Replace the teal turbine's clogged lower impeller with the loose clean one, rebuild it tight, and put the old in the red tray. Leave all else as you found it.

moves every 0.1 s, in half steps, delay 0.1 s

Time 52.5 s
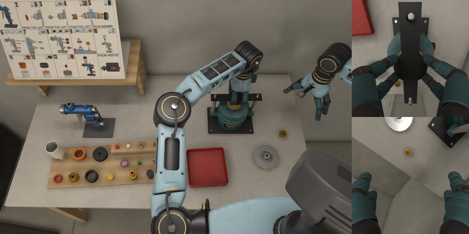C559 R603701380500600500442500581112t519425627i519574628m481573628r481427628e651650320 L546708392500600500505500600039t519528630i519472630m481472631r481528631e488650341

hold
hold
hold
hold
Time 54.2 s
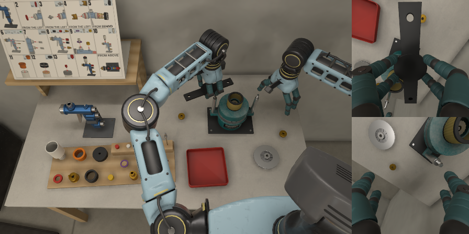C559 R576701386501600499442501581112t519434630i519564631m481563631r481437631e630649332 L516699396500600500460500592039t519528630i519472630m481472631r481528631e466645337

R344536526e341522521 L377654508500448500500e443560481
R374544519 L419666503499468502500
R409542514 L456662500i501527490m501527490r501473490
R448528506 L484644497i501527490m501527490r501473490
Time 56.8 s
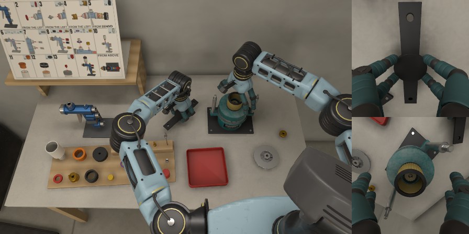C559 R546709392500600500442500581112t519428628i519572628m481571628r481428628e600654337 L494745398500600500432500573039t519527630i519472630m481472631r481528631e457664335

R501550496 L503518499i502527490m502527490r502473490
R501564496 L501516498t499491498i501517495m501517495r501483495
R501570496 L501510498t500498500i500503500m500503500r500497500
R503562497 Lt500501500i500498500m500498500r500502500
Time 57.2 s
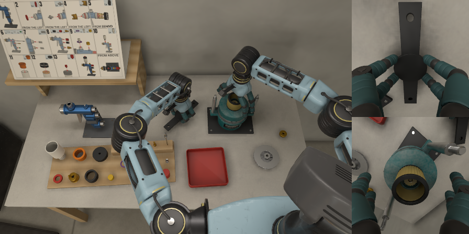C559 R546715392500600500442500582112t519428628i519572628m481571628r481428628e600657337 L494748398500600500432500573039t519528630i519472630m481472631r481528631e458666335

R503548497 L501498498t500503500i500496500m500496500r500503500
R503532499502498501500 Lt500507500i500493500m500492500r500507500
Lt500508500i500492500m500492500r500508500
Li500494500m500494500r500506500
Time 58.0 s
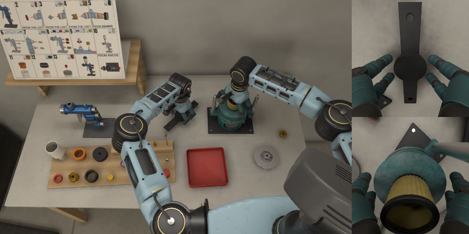C559 R546725392500600500441500581112t519430629i519571628m481570628r481429628e600662338 L494749398500600500432500573058t519537630i519463631m481463631r481537631e458666335

Rt500507501i500492501m500491501r500508501
Rt500504501i500493502m500494502r500506502
Rt500512503i500480504m500481504r500519504
Rt500521504i500467505m500468505r500532504
Rt500524503i500463503m500463503r500537503
Rt499523503i500464503m500464503
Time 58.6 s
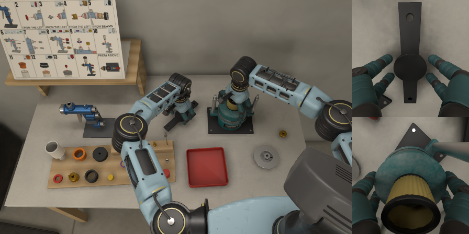C559 R546725392500600500441500581105t519440631i519561631m481561631r481439631e600662338 L494749398500600500432500573058t519537631i519463631m481463631r481537631e458666335

Rr500535503
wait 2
R501492496 L503480497500502500500
R501480496 L503456497500508500500t500495500i500505500m500506500r500494500
R501458496e496476499 L507414498500530500500m500510500r500490500
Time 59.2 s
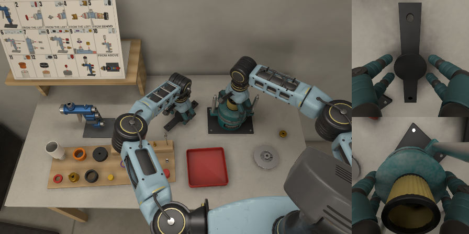C559 R546724392500600500441500581104t520440631i519561631m481561631r481440631e600662338 L494748398500600500432500573058t519537631i519463631m481463631r481537631e458666335

R503434497 L511378497500558500500t500495500i500505500m500505500r500495500e491444495
R503404497 L520348496499594502500t500495500i500505500m500505500r500495500e497438497
R504382495 L527332494499622502500t500495500i500505500m500504500r500496500e503432497
R504374489 L540326494499640502500i500505500e515436501
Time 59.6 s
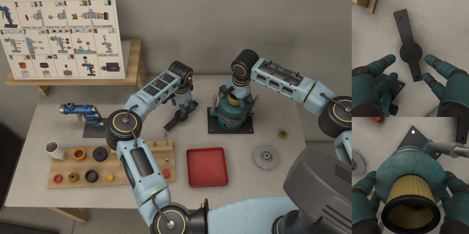C559 R546714392500600501441500581104t520440631i519561631m481561631r481440631e600657337 L495730398500600501458500591045t519530631i519469631m481470631r481530631e455659334

R506382477500502500500 L549330493500648500500i500505500m500505499r500495499e525440506
R512412445 L559356494500652500500t500491498i500514497m500515496r500486496e537450510
R519446410500504500500 L565388494500654500500t500497500i500505499m500506499r500494499
R527486374500506500500 L571430494499654502500t500501501i500498501m500497501r500503501
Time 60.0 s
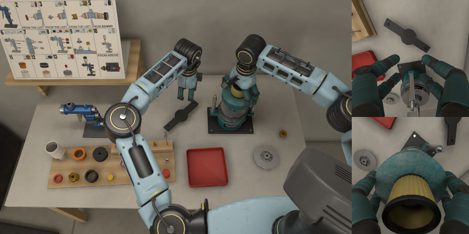C559 R546697386500600501442499582104t520440631i519561631m481561631r481440631e606647336 L504703397500600501543499590027t519523630i519479629m481481629r481520629e459648335

R531520348497508501500 L574462493499654502500
R534566334497510501500 L574484493499654502500i500495501
R534606328497512501500i501464503m501464503r501534502e590532490 L573496495500652500500
R534640326498512499500e575546491 L573498495500652500500
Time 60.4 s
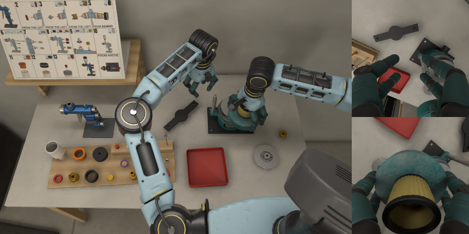C559 R551704363500600502446498584104t520440631i519561631m481561631r481440631e622648334 L515699397500600500595500530037t519527631i519473631m481474631r481526631e466647337

R535658324496512499500e557556494 L573500495501652498500
R535664324496510501500e539560496 L573498495501654498500
R531658331496508501500i501464503m501464503r501534503 L573500495500654500500
R526638359495506503500i501464503m501464503r501534503 L571500494500654500500
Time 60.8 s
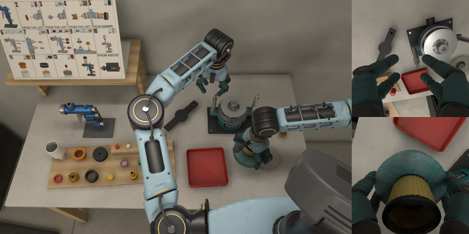C559 R555725341501600502451499587104t520440631i519561631m481561631r481440631e628654334 L525699396500600500592500461038t519527631i519473631m481473631r481527631e472648339

R519614392i501464503m501464503r501534503 L570500493500654500500
R512582432497502501500i501464503m501464503r501534502 L563504493501654498500
R506556464t498523503i501464503m501464503r501534502 L557510494501654498500
R501532484i501464503m501464503r501534502 L546534494501652498500
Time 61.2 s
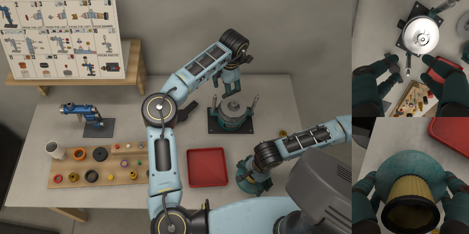C559 R557743324500600500453500588104t520440631i519561631m481561631r481440631e629663334 L535699395500600500534500406038t519527631i519473631m481473631r481527631e481649341

Ri502464503m502464503r502533503 L537556495500646500500
Ri502464503m502464503r502533503 L527562496500624500500
Ri502464503m502464503r502533503 L520554498500596500500
Ri502464503m502464503r502533503 L509534497500560500500
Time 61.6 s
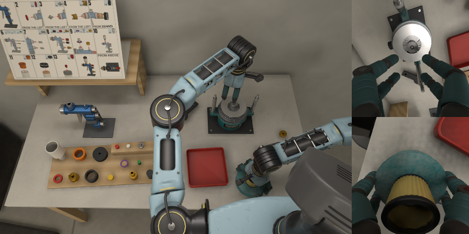C559 R557746323500600500453500588104t520441631i519561631m481561631r481440631e628665334 L541707395500600500462500408038t519527631i519473631m481473631r481527631e486653342

R501498498i502464503m502464503r502533503
Ri502464503m502464503r502533503 L501506496
Ri502464503m502464503r502533503
Ri502464503m502464503r502533503
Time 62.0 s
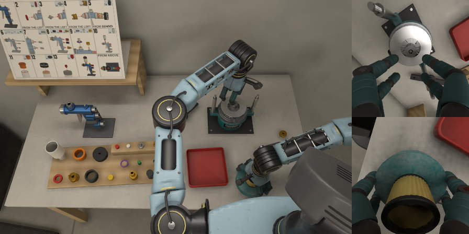C559 R557746323500600500453500588104t520440631i519561631m481561631r481440631e628665334 L542710395500600500445499417038t519527631i519473631m481473631r481527631e487655342

Ri502464503m502464503r502533503
Ri502464503m502464503r502533503
Ri502464503m502464503r502533503
R498498499t498523503i502464503m502464503r502533503 L497500497
R496498501i502464503m502464503r502533503
Ri502464503m502464503r502533503
Ri502464503m502464503r502533503
Ri502464503m502464503r502533503
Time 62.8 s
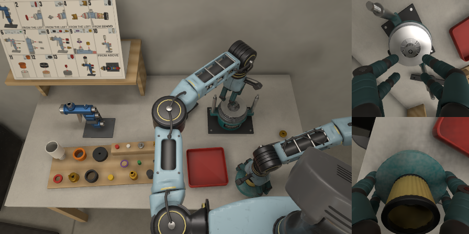C559 R557746324500600500453500588104t519440631i519561631m481561631r481440631e628665334 L542710395500600500445500417038t519527631i519473631m481473631r481527631e486656342

Ri502464503m502464503r502533503
Ri502464503m502464503r502533503
Ri502464503m502464503r502533503
R501502498i502464503m502464503r502533503 L499504497
R501506498i502464503m502464503r502533503 L499516497501502498500
R501512496i502464503m502464503r502533503 L501530498501506498500
R499516496i502464503m502464503r502533503 L500546500503510499500
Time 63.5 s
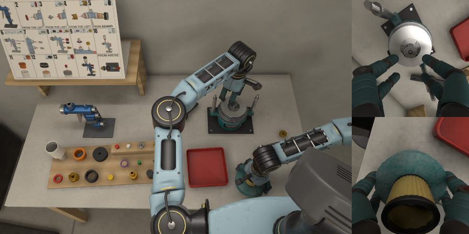C559 R557747324500600500453500588104t519440631i519561631m481561631r481440631e628666334 L542712395500600500444500417038t519527631i519473631m481473631r481527631e486657342

R499518496i502464503m502464503r502533503 L500548500502510501500
R499516497i502464503m502464503r502533503 L501542498500510500500
R501510498t499511503i501482504m501482504r501516503 L499528497t500488500i500512500m500512500r500488500
Rt500501500i500501500m500501500r500501500 L499516497500504500500
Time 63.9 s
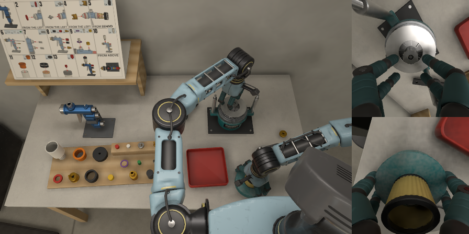C559 R557749323500600500453500588104t519440631i519561631m481561631r481440631e628667334 L542718395500600500440500420037t519527631i519473631m481473631r481527631e486659342

Rt500498500i500502500m500502500r500498500 L499508497t500489500i500511500m500511500r500489500
Rt500496500i500503500m500504500r500496500 Lt500496498i500507498m500507497r500493497
Rt500489498i500508498m500509498r500490498 Lt500489495i500518493m500515493r500485493
Rt499488496i500510497m500510496r500488496 Lt500483491i500528486m500523487r500477487
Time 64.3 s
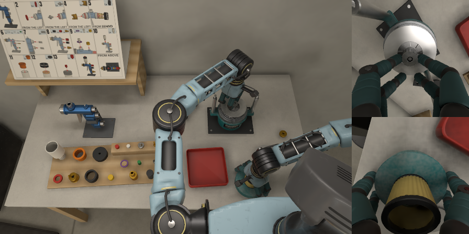C559 R557749323500600500453500588112t520435631i519566630m481567630r481435630e628667334 L542720395500600500439500421022t519519631i519481631m481488629r481512629e486660342

Rt499492497i500507497m500506497r500492497 Lt500482492
Rt499498498i500503498m500502498r500497498 Lt500480492i500529486m500516492r500485492
Rt500501500m500499500 Lm500515492
Rt500501500i500499500r500501500
hold
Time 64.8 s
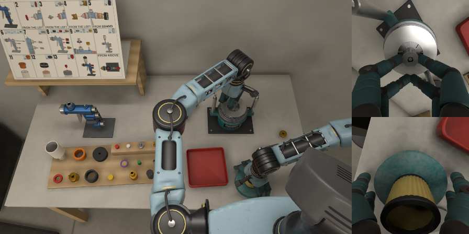C559 R557749323500600500453500588112t519428628i519572627m481572627r481428628e628667334 L542720395500600500439500421020t519518630i519482631m481495626r481506626e486660342

hold
R499488497
R499474497
R498442499e508462501
R500406500
R508372507
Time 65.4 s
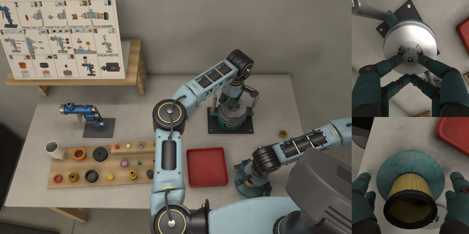C559 R557746323500600500453500588112t519428628i519572627m481572628r481428628e628666334 L542720395500600500439500421020t519518630i519482631m481495626r481506626e486660342

R523348520
R547338543500496500500
R576334569498492499500
R599348590498488499500
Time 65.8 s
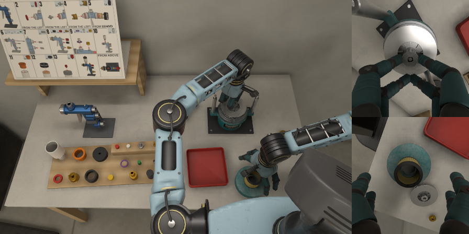C559 R561722327499600501452499588112t519428628i519572627m481572628r481428628e638652329 L542720395500600500439500421020t519518630i519482631m481495626r481506626e486660342

R615372603499486497500e598460427
R620408609501484498500
R620446609501486498500
R605474596501488498500
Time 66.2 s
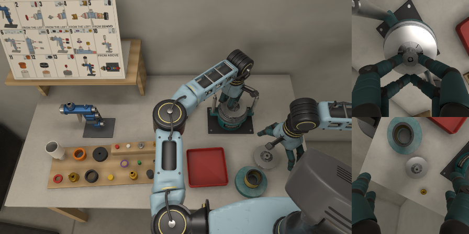C559 R576704341499600500447500585112t519428628i519572627m481572628r481428628e650648320 L542720395500600500439500421020t519518630i519482631m481495626r481506626e486660342

R584490576501492498500
R557498550501494498500
hold
hold
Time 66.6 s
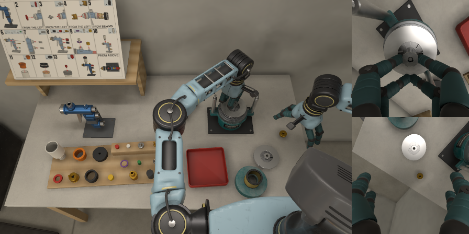C559 R591701354499600500442500581112t519428628i519572627m481572628r481428628e656650314 L542720395500600500439500421020t519518630i519482631m481495626r481506626e486660342

hold
hold
hold
L497500491500450500500t500477490i500533482m500519489r500481489
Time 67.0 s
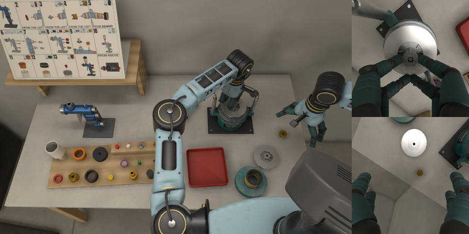C559 R592701355500600500442500581112t519428628i519572627m481572628r481428628e657650314 L542720395500600500439500421020t519518630i519482631m481495626r481506626e486660342

L493500483500402500500t500474487i500538477m500523484r500477484e487494500
L493500477500360500500t500473487i500538476m500524484r500476484e482488498
L497500472500342500500m500524483
L503500472500334500500
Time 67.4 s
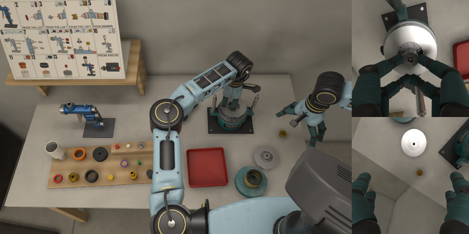C559 R592701355500600500442500581112t519428628i519572627m481572628r481428628e656650314 L541720392500600500493500400020t519518630i519482631m481495626r481505626e483659342

L507498473500332500500
R500498500 L512500477500332500500
L518500478501332498500
L520500483501332498500
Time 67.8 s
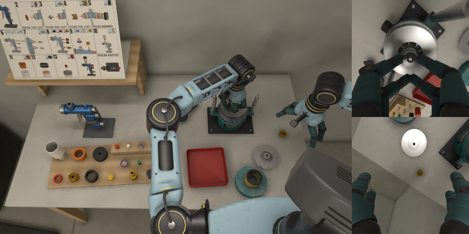C559 R592701355500600500442500581112t519428628i519572627m481572628r481428628e656650314 L543720389500600500573500431020t519518630i519482631m481495626r481505626e482658342

L523500489501332498500
L525498496500334500500
L525498500498334499500
L523498506500332500500
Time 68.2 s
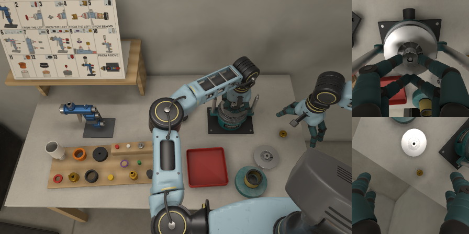C559 R592701355500600500442500581112t519428628i519572627m481572628r481428628e656650314 L547720387500600500599500513020t519518630i519482631m481495626r481505626e485657342

L522500511501332498500
L518500516500332500500
L513500519501332498500
L508500521500332500500
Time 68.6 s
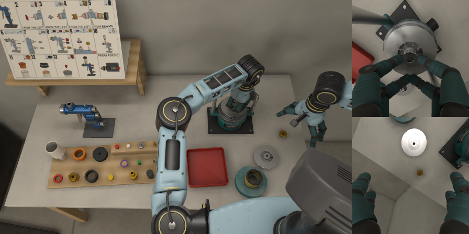C559 R592701355500600500442500581112t519428628i519572627m481572628r481428628e656650314 L550720390500600500553500585020t519518630i519482631m481495626r481505626e490657342

L503498524500332500500
L496498524500334500500
L491498522501334498500e519496500
L485498520502334501500e515494499
